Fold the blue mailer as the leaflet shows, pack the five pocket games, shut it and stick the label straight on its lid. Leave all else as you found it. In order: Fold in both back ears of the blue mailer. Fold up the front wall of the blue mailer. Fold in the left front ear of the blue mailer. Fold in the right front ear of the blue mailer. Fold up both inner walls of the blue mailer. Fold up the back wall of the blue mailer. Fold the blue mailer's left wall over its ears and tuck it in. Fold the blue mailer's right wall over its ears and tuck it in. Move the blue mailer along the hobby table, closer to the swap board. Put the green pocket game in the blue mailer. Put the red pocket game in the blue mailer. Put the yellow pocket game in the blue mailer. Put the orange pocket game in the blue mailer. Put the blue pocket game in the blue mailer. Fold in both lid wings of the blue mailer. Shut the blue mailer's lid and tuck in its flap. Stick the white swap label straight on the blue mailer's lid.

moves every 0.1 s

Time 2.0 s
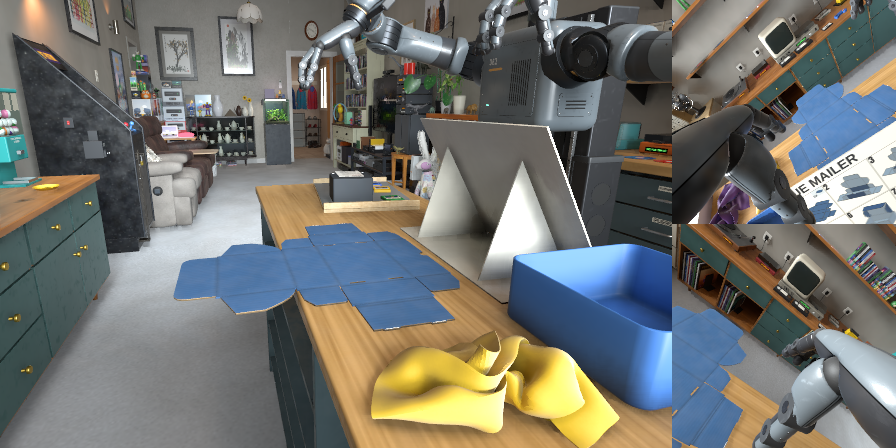C516 R500487494500600500403500475096t517487622i529606624m506607625r482607621e537451588 L574478427501600499597499526096t517513622i529394623m506393625r482393621e665484416

R500487500e499484501 L500487500e502485501
R500494500e499491500 L500494500e502492501
hold
hold
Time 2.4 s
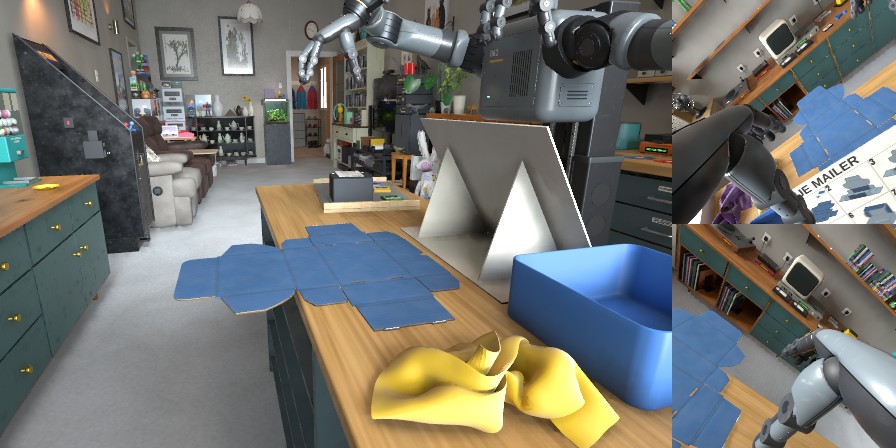C516 R500485494500600500403500475096t517487622i529606624m506607625r482607621e537447588 L574476428501600499597499526096t517513622i529394623m506393625r482393621e665480417

hold
hold
hold
B495500500
B483500500
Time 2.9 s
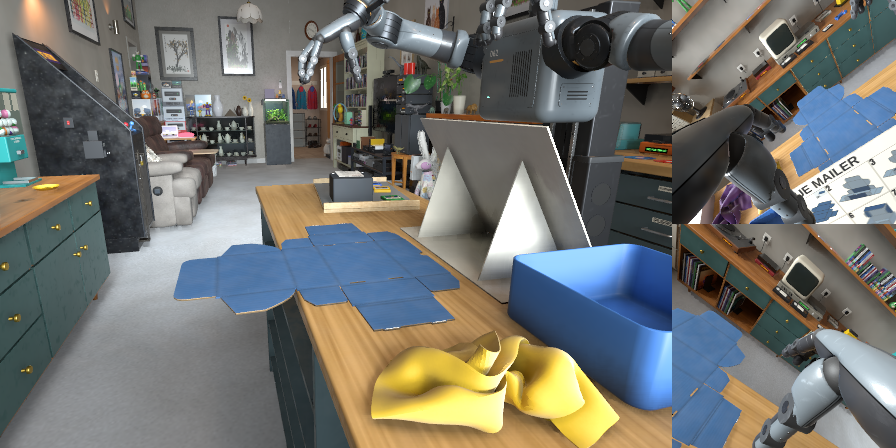C516 R500485494500600500403500475096t517487622i529606623m506607625r482607621e538447589 L574476428501600500597499526096t517513622i529394623m506393625r482393621e666480417

R502498501 B467500500
B455500501
B449500501
B450500501
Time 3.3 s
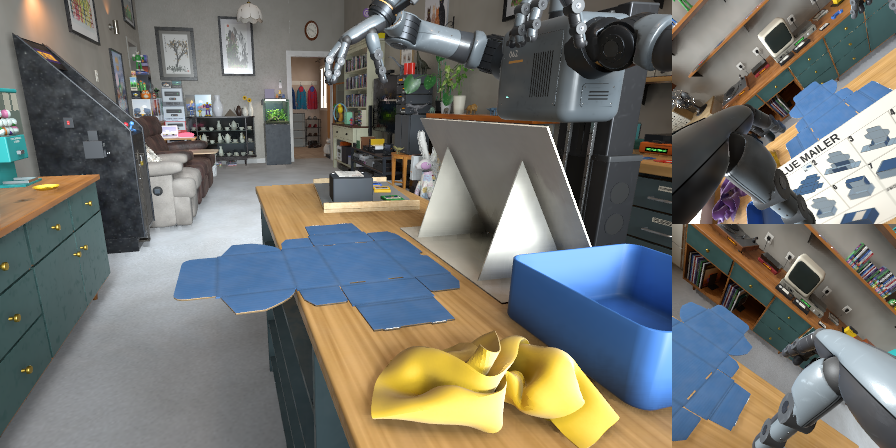C516 R518485499500600500403500475096t517487622i529606623m506607625r482607621e555447593 L592476432501600500597499526096t517513622i529394623m506393625r482393621e683480421

B458500500
B472500500
hold
B499500496
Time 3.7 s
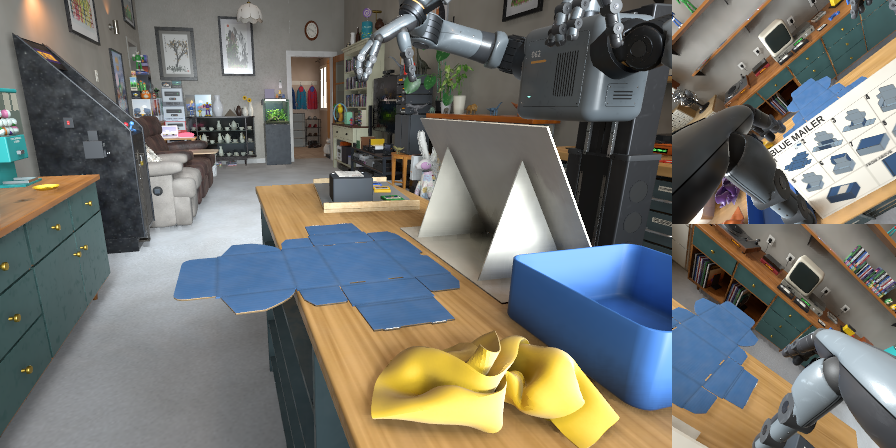C516 R531484502499600500403499475096t517487622i529606623m506607625r482607621e567447596 L606475436500600499597500526096t517513622i529394623m506393625r482393621e696480425

B501500490
B500500482
B500500476
L502498503 B500500470
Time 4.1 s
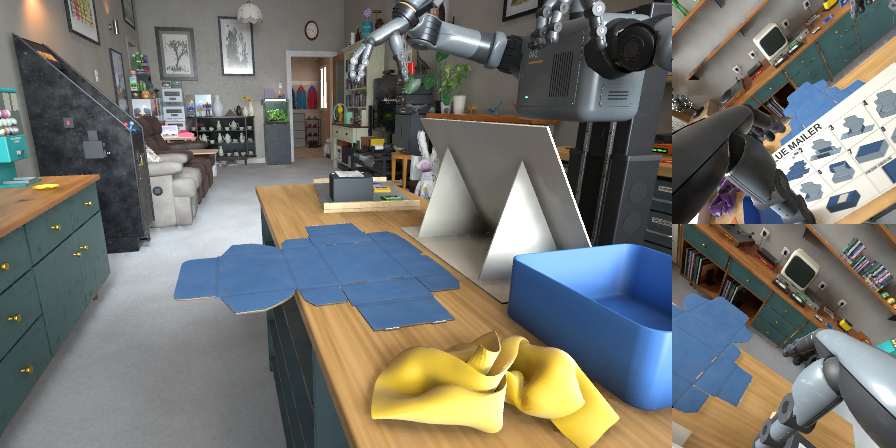C516 R528485508500600500402500479096t517487622i529606623m506607625r482607621e569447601 L599476438501600500598499522096t517513622i529394623m506393625r482393621e690480424

R500500502 B500500463
B500500457
R498501501 B500500452
B500500447
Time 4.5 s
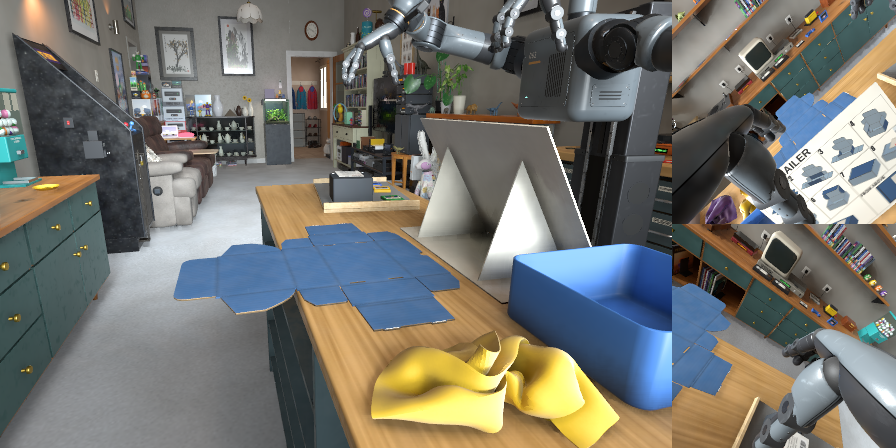C516 R523485527500600500400500492096t517487622i529606623m506607625r482607621e576447614 L585476449501600499600499509096t517513622i529394623m506393625r482393621e674480423

B500500441
B500500437
L499500501 B500500433
R499500501 L499500501 B500500428
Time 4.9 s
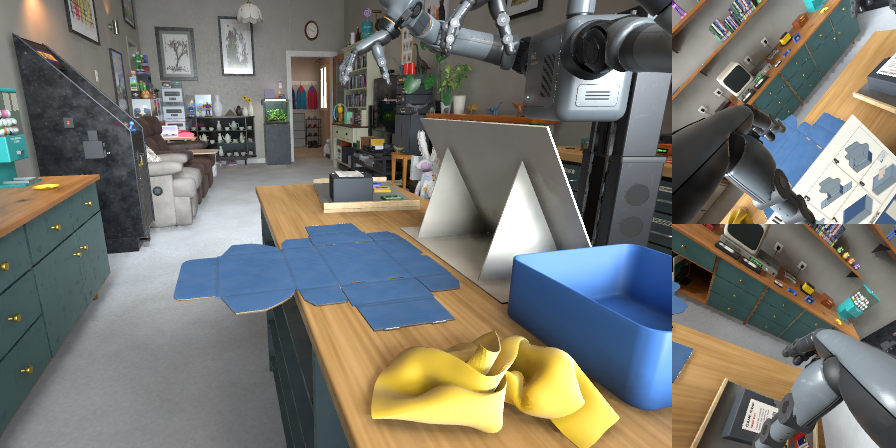C516 R522485556500600500401500510096t517487622i529606623m506607625r482607621e590447631 L568476467501600499600499490096t517513622i529394623m506393625r482393621e650480425

B500500424
B500500422
L501499501 B500500420
B500500417
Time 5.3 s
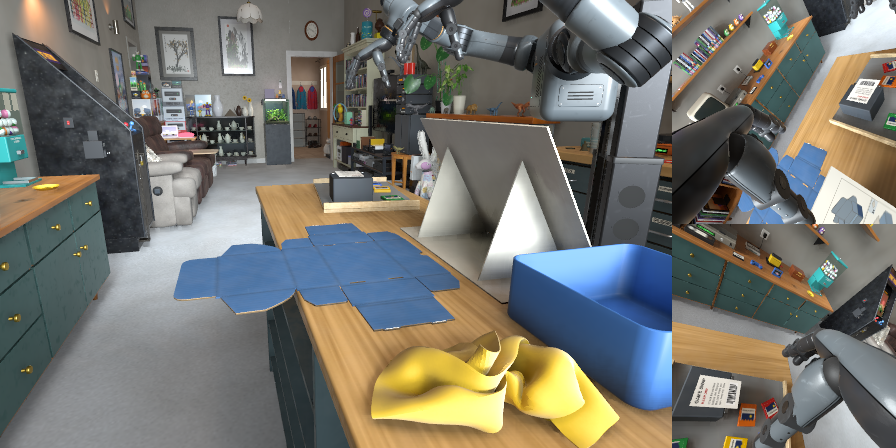C516 R527485591500600500406500533096t517487622i529606623m506607625r482607621e611447648 L551476495500600499595499467096t517513622i529394623m506393625r482393621e621480434

B500500415
B500500415
R501500501 B500500415
B500500415
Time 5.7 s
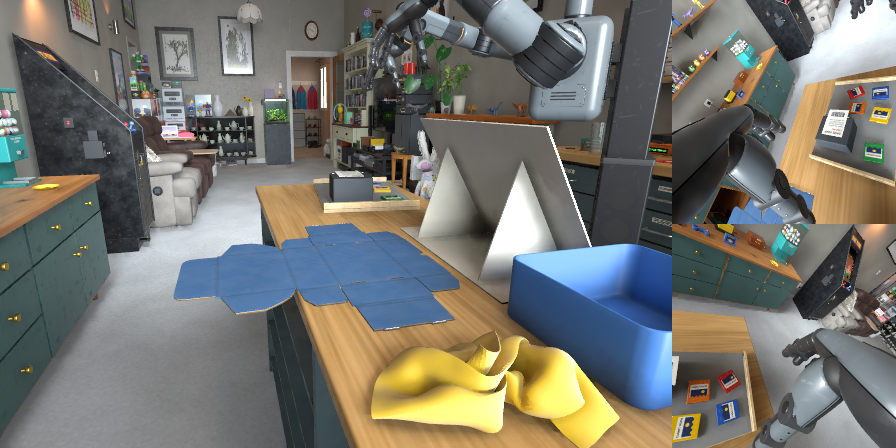C516 R542485627500600500417500556096t517487622i529606623m506607625r482607621e638447661 L541476527500600499583499444096t517513622i529394623m506393625r482393621e593479451

B500500416
B500500418
B500500420
B500500422
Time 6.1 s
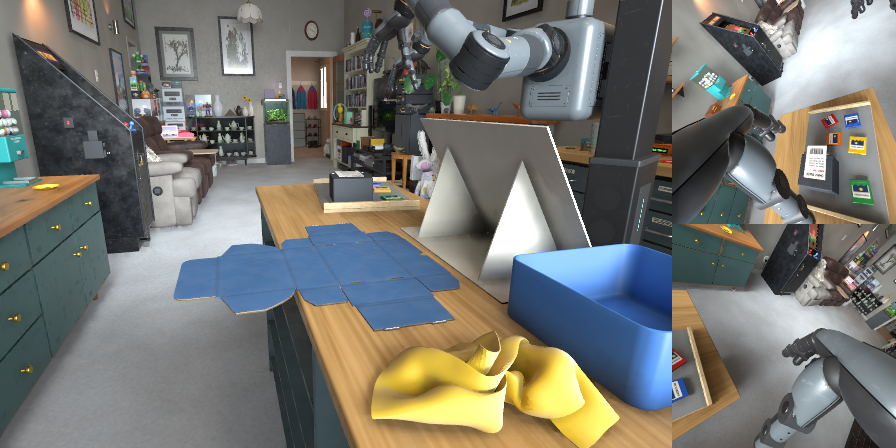C516 R565485658500600500434500575096t517487622i529606623m506607625r482607621e667447666 L539476561500600499567499425096t517513622i529394623m506393625r482393621e571479474

B500500425
R500499499 B500500429
B500500433
B500500438
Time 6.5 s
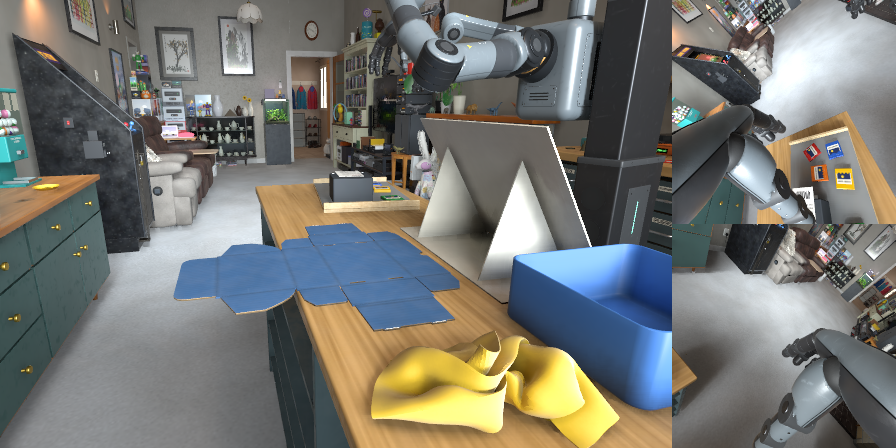C516 R591485678500600500452500588096t517487622i529606623m506607625r482607621e692447665 L545476590500600499549499413096t517513622i529394623m506393625r482393621e557479498

B500500443
B500500448
L500500499 B500500454
B500500460
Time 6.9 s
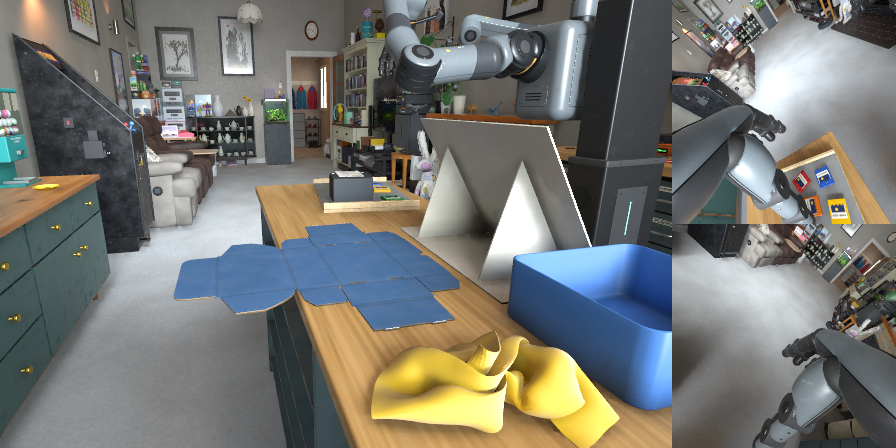C516 R613485690500600500467500594096t517487622i529606623m506607625r482607621e710447660 L553476610500600499534499406096t517513622i529394623m506393625r482393621e550480518

R499500499 B500500466
B500500472
L499500499 B500500478
B500500485
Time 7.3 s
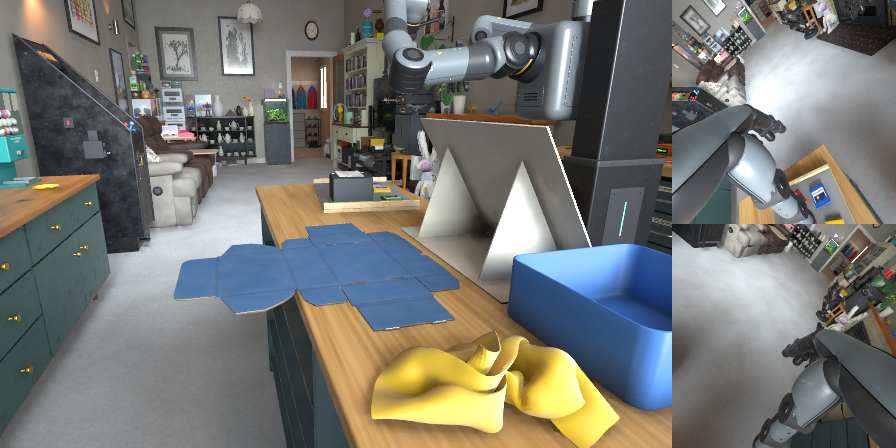C516 R626485695500600500475500597096t517487622i529606623m506607625r482607621e720447657 L559476621499600499526499403096t517513622i529394623m506393625r482393621e547480529

R499500499 B500500492
L500500499
hold
hold
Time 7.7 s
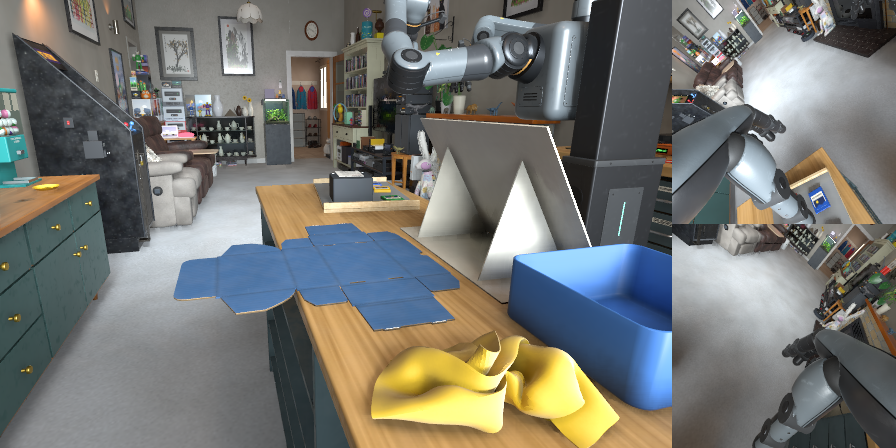C516 R627485695500600500477500597096t517487622i529606623m506607625r482607621e721447656 L560476622499600499524499403096t517513622i529394623m506393625r482393621e547480531

hold
hold
B501500500
B506500500
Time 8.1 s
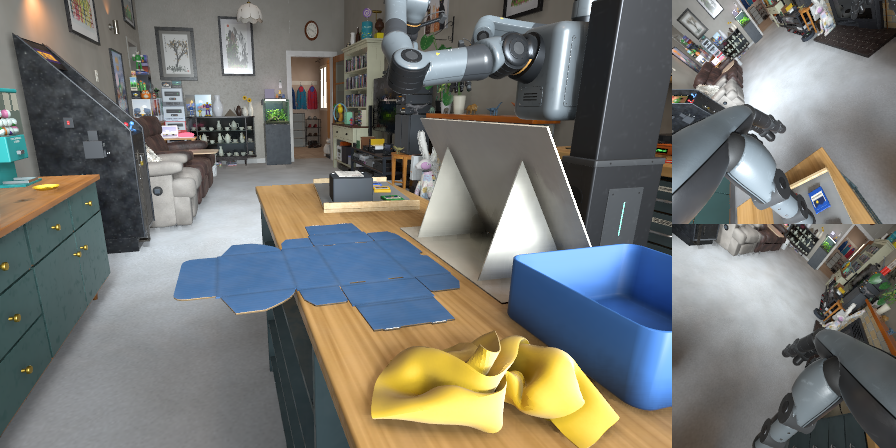C516 R627485695500600500477500597096t517487622i529606623m506607625r482607621e721447656 L560476622499600499524499403096t517513622i529394623m506393625r482393621e547480531

B512500500
B519500500
B526500500
B533500500
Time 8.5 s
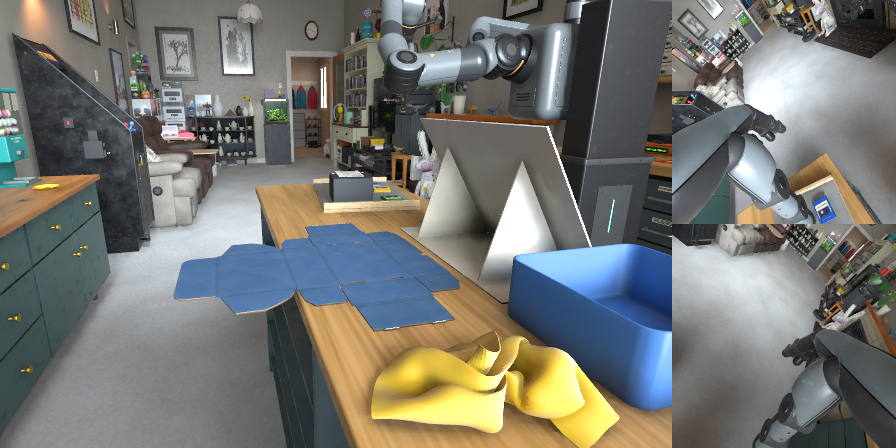C516 R625485704500600500476500597096t517487622i529606623m506607625r482607621e719447664 L557476631499600499524500403096t517513622i529394623m506393625r482393621e545480539

B539500499
B545500499
B550500500
B554500500
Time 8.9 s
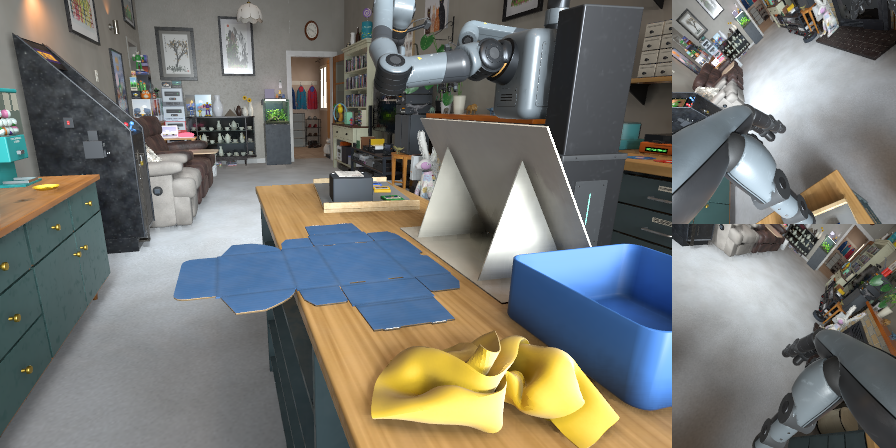C516 R621485721500600500477500597096t517487622i529606623m506607625r482607621e715447682 L553476648499600499524500403096t517513622i529394623m506393625r482393621e541480557

B558500500
B562500500
B566500500
B568500500
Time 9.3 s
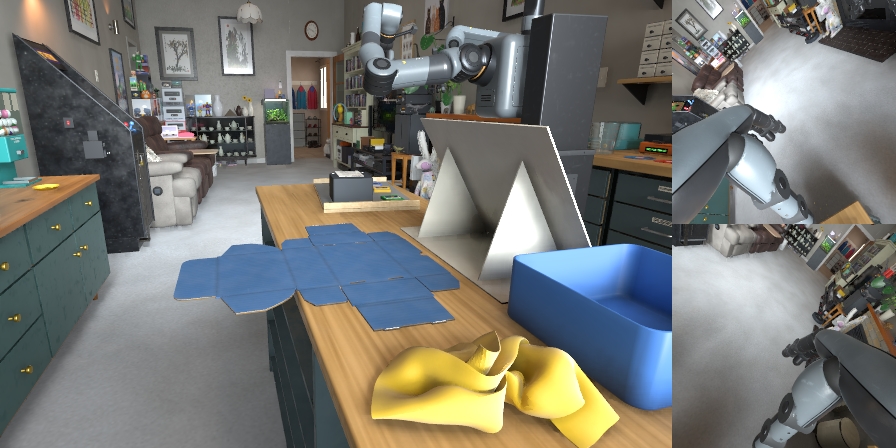C516 R615485748500600500477500597096t517487622i529606623m506607625r482607621e708447709 L547476675499600499524500403096t517513622i529394623m506393625r482393621e534480584

B570500500
B571500500
B571500500
B571500500
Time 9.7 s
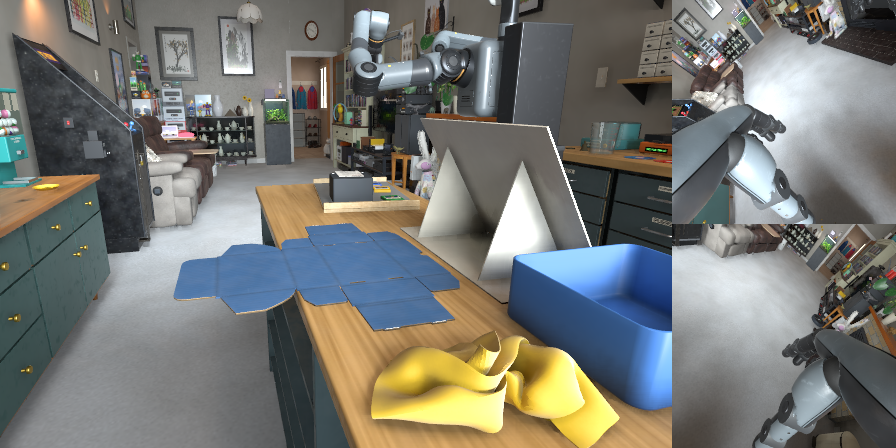C516 R606485782500600500477500597096t517487622i529606623m506607625r482607621e701447739 L539476709499600499524499403096t517513622i529394623m506393625r482393621e527480614

B570500500
B568500500
B566500500
B563500500
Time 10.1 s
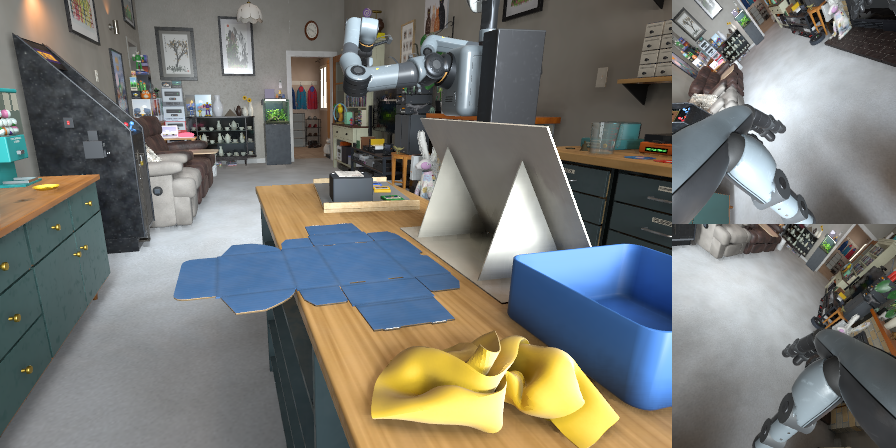C516 R599485811500600500477500597096t517487622i529606623m506607625r482607621e694447768 L531476738500600499524499403096t517513622i529394623m506393625r482393621e520480643

B559500500
B555500500
B551500500
B545500500
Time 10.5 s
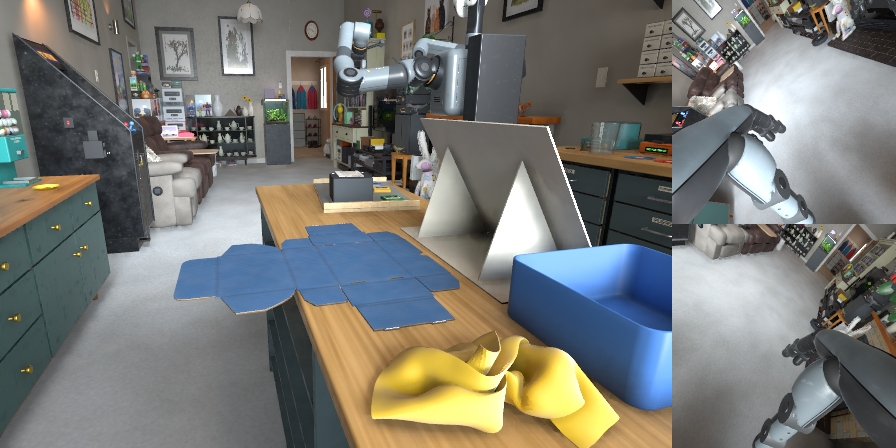C516 R594485834500600500477500597096t517487622i529606623m506607625r482607621e688447792 L526476761500600499524499403096t517513622i529394623m506393625r482393621e514480667

B540500500
B534500500
B527500500
B520500500
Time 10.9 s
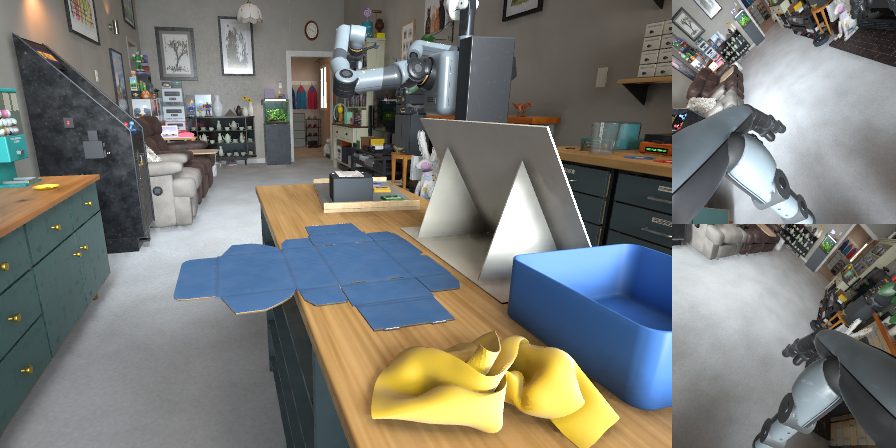C516 R590486847500600500477500597096t517487622i529606623m506607625r482607621e684447807 L523476774500600499524499403096t517513622i529394623m506393625r482393621e510480682

B514500500
B507500500
B503500502
B505500507
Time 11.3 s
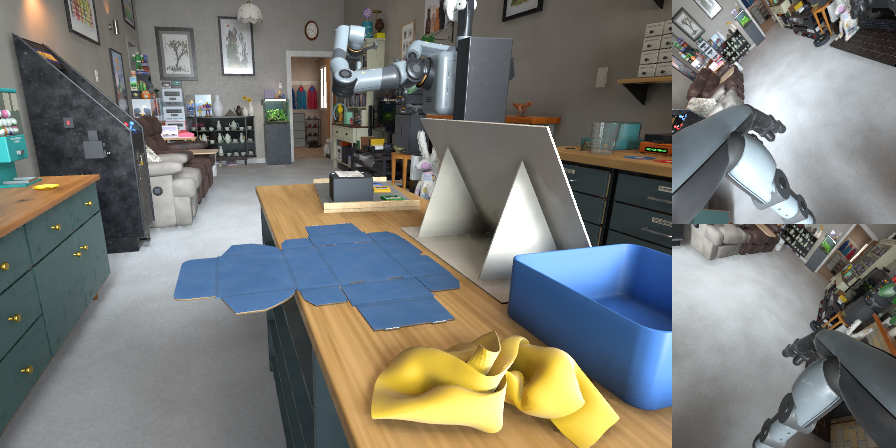C516 R589485850500600500476500597096t517487622i529606623m506607625r482607621e683447811 L522476777499600499524499403096t517513622i529394623m506393625r482393621e509480686

B510500514
B515500521
R498502503 B520501528
L498501501 B525501535
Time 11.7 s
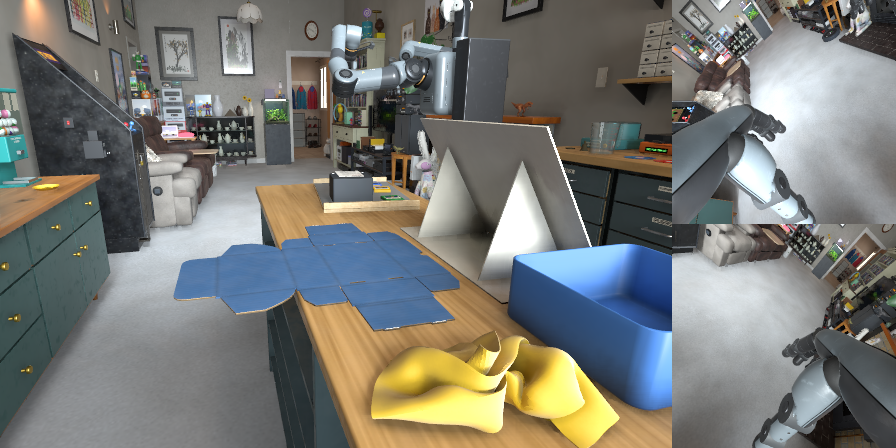C516 R577485853500600500469500595096t517487622i529606623m506607625r482607621e675447819 L515476776499600499531499405096t517513622i529394623m506393625r482393621e509480684

B529501540
R499500499 B533501545
R499500500 B538502552
B542502558
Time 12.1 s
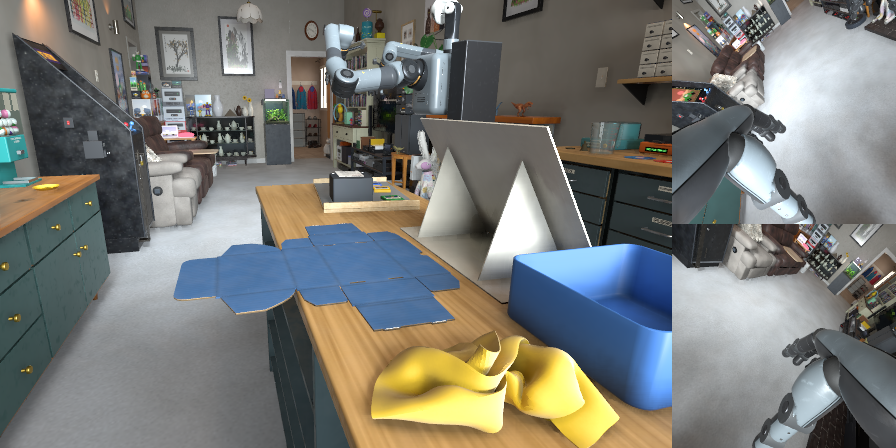C516 R551485858500600500456500590096t517487622i529606623m506607625r482607621e655447837 L502475771499600499545500411096t517513622i529394623m506393625r482393621e509480681

B545503561
R498501500 B548503565
L499500499 B551503569
B554504572
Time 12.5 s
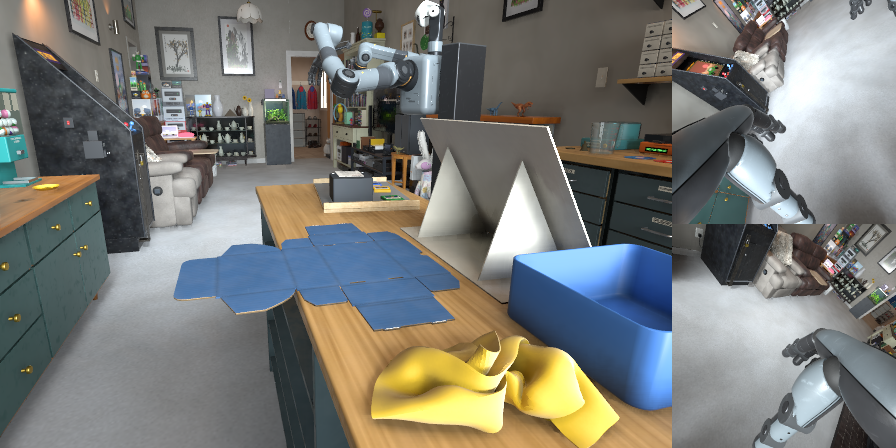C516 R515485858500600500439500579096t517487622i529606623m506607625r482607621e621447858 L483476763500600499562499422096t517513622i529394623m506393625r482393621e509480676

B557504577
B558505579
R498500499 L499501499 B559505580
B561505581
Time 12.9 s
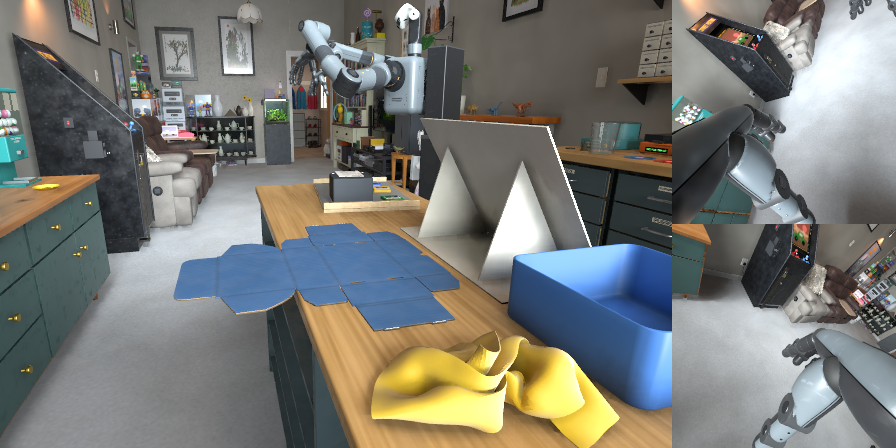C516 R471485847500600500421500561096t517487622i529606623m506607625r482607621e575447874 L465476748500600499579499439096t517513622i529394623m506393625r482393621e512480670

B562505581
B561505582
B561505582
B561505581
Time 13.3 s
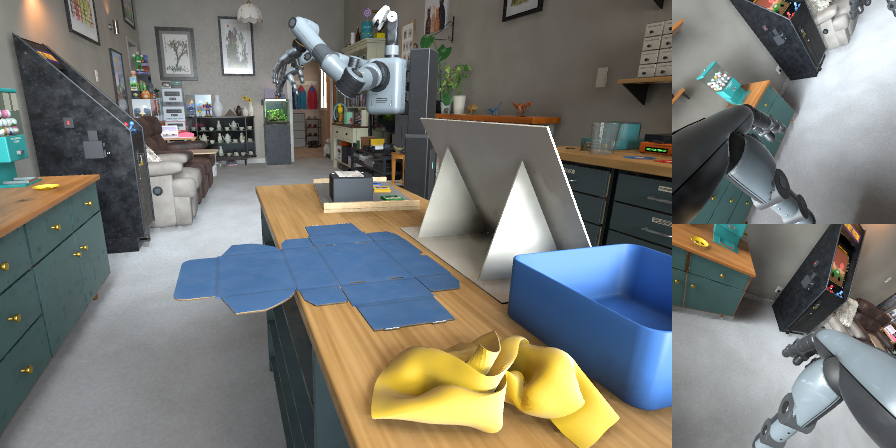C516 R431485827500600500408500539096t517487622i529606623m506607625r482607621e525447878 L449476729500600499592499461096t517513622i529394623m506393625r482393621e515480665

B559505580
B558505578
B556505575
B554504572
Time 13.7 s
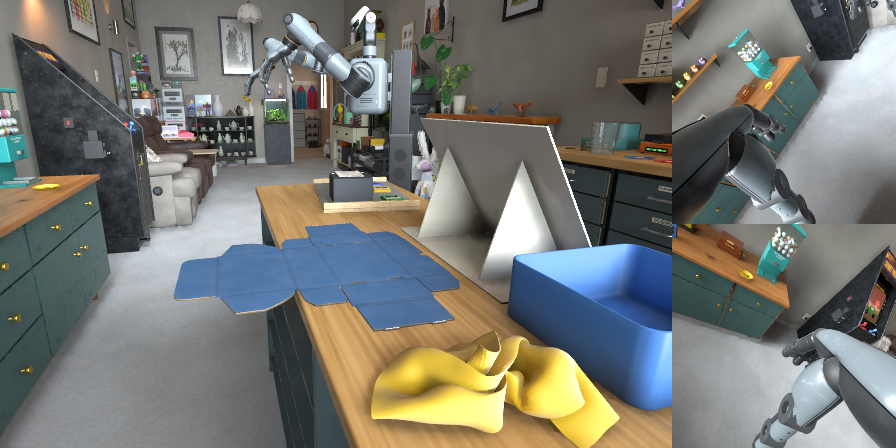C516 R399485797500600500401500516096t517487622i529606623m506607625r482607621e476447870 L440476707501600499599499485096t517513622i529394623m506393625r482393621e519480661

B551504568
B549504564
B545504560
R501500500 B541503554
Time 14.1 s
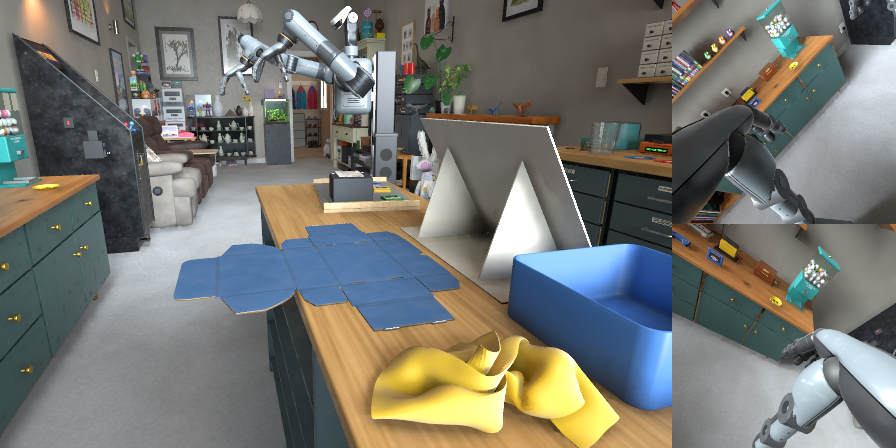C516 R378485768500600500400500496096t517487622i529606623m506607625r482607621e439447854 L437476688501600499600499505096t517513622i529394623m506393625r482393621e523480658

L501500500 B538503548
L501499501 B534502543
R501499501 B529502537
B524502529
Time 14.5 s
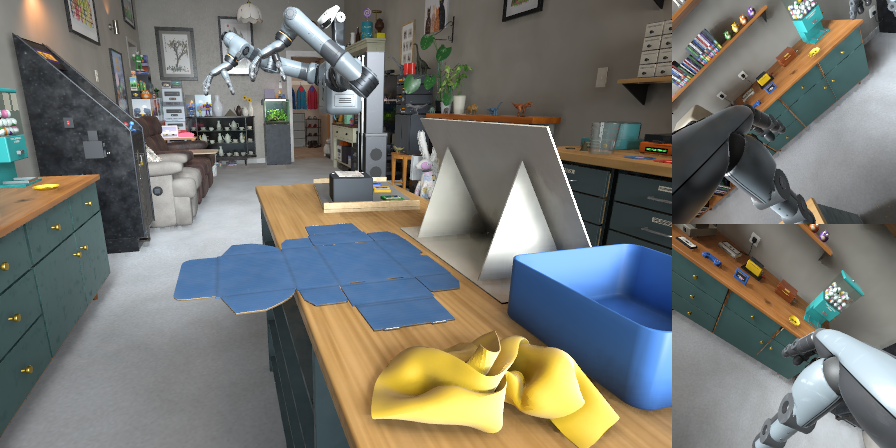C516 R367485746500600500402500482096t517487622i529606623m506607625r482607621e414447839 L437476674501600500598499519096t517513622i529394623m506393625r482393621e527480657

B520501523
B515501516
R500499503 L500499502 B510501511
B505501506
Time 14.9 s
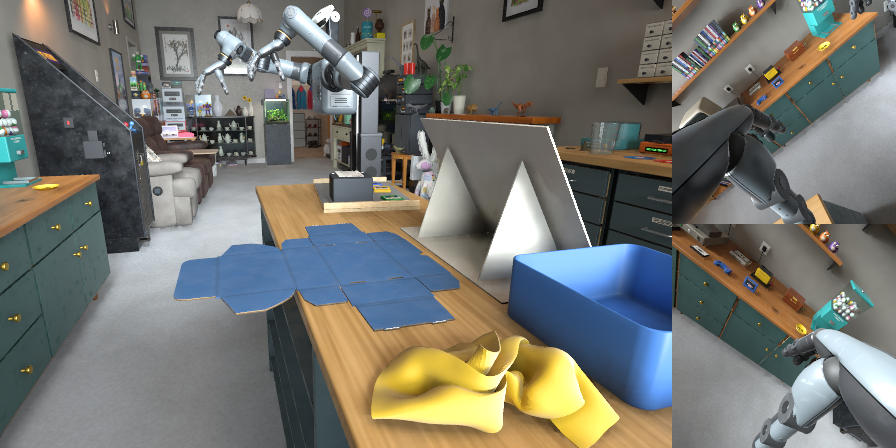C516 R363485738500600500403500477096t517487622i529606623m506607625r482607621e404447831 L436476669501600500597499523096t517513622i529394623m506393625r482393621e527480656

hold
R502499501
hold
hold
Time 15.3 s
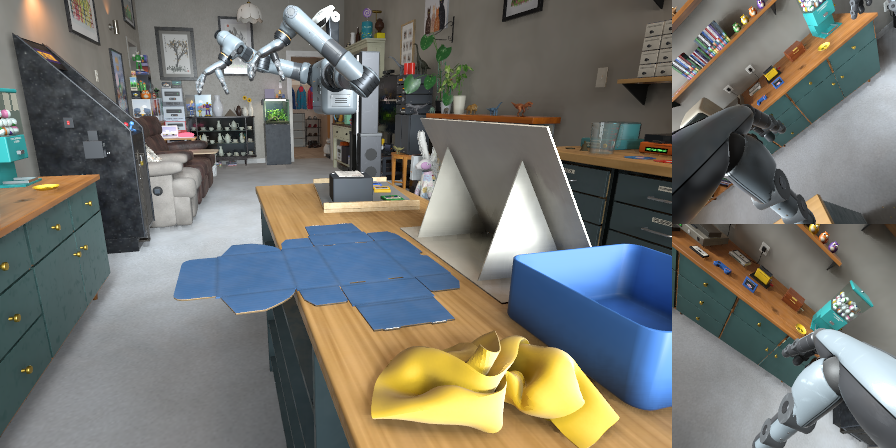C516 R364485738500600500403500478096t517487622i529606623m506607625r482607621e404447832 L436475670501600499597499523096t517513622i529394623m506393625r482393621e527480656

hold
hold
hold
hold
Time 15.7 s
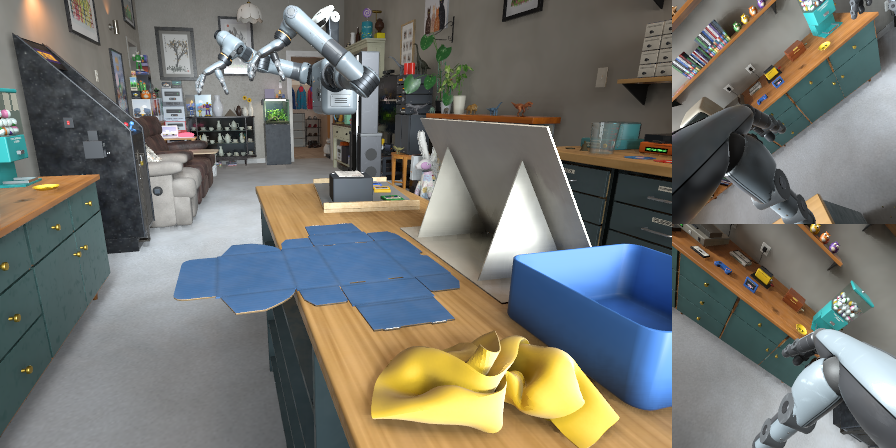C516 R364485738500600500403500477096t517487622i529606623m506607625r482607621e404447831 L436476670501600499597499523096t517513622i529394623m506393625r482393621e527480656

hold
hold
B500500500
L499501503502500501500
L498502507505500501500
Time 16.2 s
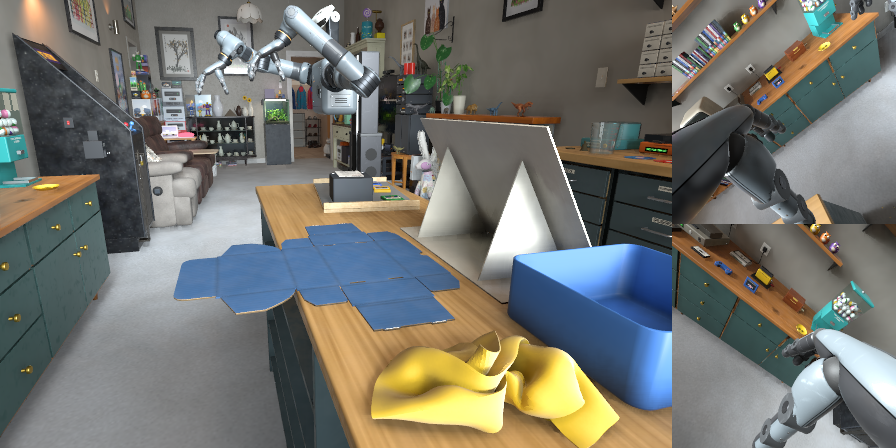C516 R364485738500600500403500477096t517487622i529606623m506607625r482607621e404447831 L436476670500600501597500524096t517513622i529394623m506393625r482393621e528480656

L497502512508501502500
L496503517512501503500e502506502
L495503521516500504500e504507503
L495502526520500505500e504511504
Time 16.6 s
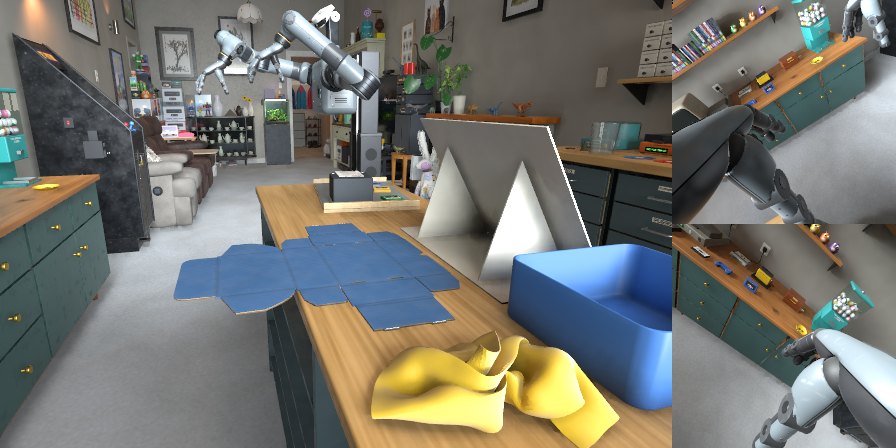C516 R364485738500600500403500477096t517487622i529606623m506607625r482607621e404446831 L435477676497599515597500523096t517513622i529394623m506393625r482393621e528483657

L495499530524500505500e503515504
L495496533529500504500e503516505
L496491535533499504500e503518506
L497485536537498503500e504520507
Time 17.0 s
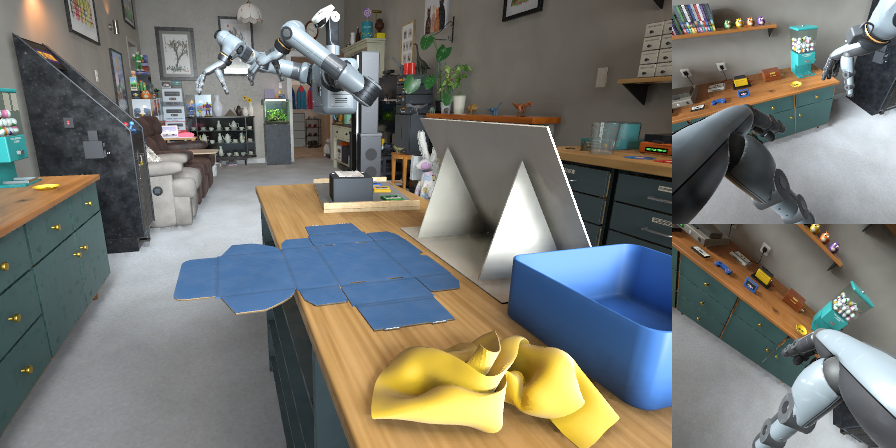C516 R364485738500600500403500477096t517487622i529606623m506607625r482607621e404447831 L432475693489582556597497523096t517513622i529394623m506393625r482393621e530489659

L498478534542498501500e504522509
L499471529547497499500e505522511
L500464521552497497500e506524513
L501460511556498494500e505525514
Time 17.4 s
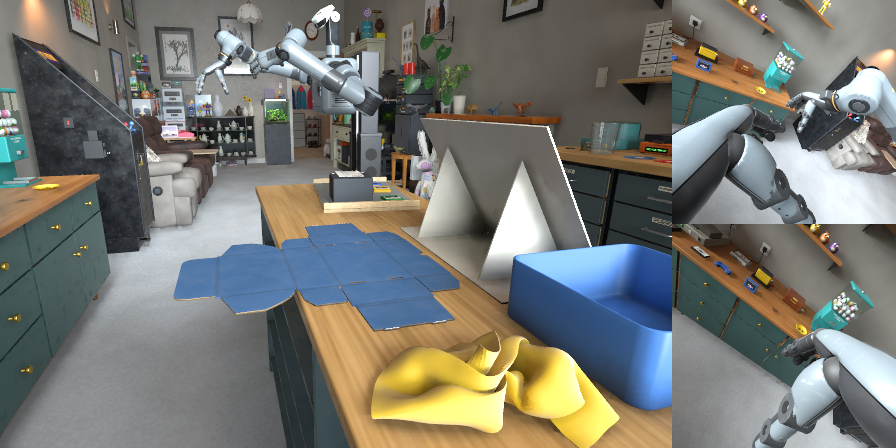C516 R364485738500600500403500477096t517487622i529606623m506607625r482607621e404447831 L431460708486527595596480519096t517513622i529394623m506393625r482393621e531498663

L500457498560499491500e505525516
L498459484563501487500e504525517
L495465471565504483500e503525518
L490476461567508480500e502523518
